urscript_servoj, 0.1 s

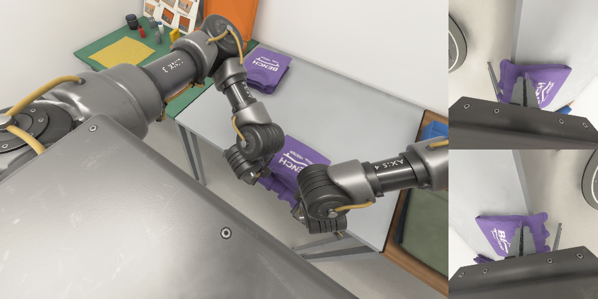R joints 88 -8 -129 122 -74 -50 137, 412 -46 40, 51 11 -85, -86 5 -51, 4. L joints 82 12 -122 128 -72 -58 110, 419 102 40, 50 -17 -85, 86 -5 51, 4. Torso joints 766. Base. Camera 105 40 646, 42 31 -86, 59 -81 0
servoj([1.5308, -0.1428, -2.2598, 2.1337, -1.2970, -0.8685, 2.3835]) # right
rq_move(246) # right
servoj([1.4248, 0.2054, -2.1242, 2.2280, -1.2485, -1.0111, 1.9232]) # left
rq_move(247) # left
set_torso([0.766])
set_base([0.000, 0.000, 0.0000])

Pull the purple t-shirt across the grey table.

servoj([1.5072, -0.1782, -2.2906, 2.1254, -1.3339, -0.9001, 2.4482]) # right
rq_move(255) # right
servoj([1.4011, 0.1844, -2.1512, 2.2248, -1.2727, -1.0669, 1.9677]) # left
rq_move(255) # left
set_base([0.000, 0.000, -0.0001])
